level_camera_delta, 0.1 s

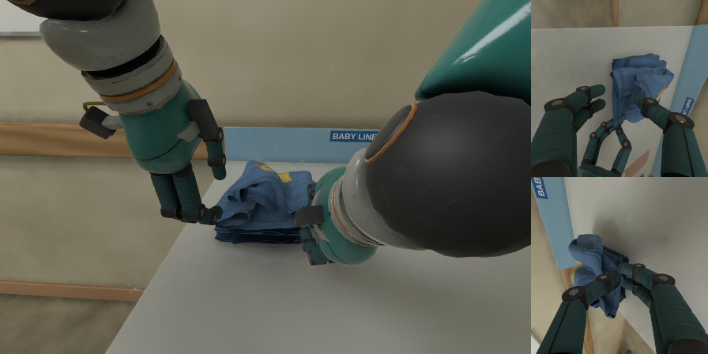R 66 198 277, -8 66 75, 9 75 -65, 0, tips 0 -7 144, 12 6 145, -12 7 146. L -67 138 272, 16 84 52, 17 -54 83, 39, tips 0 28 146, 12 -28 146, -12 -27 147. Base. Head 0 24. Camera 1073, 0 41 91, 100 0 0

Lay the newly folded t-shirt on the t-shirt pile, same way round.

R500501500500500500500t500512494i500492497m500489495 L499516495511503501501t500501500i500500501m500500500 B500500500
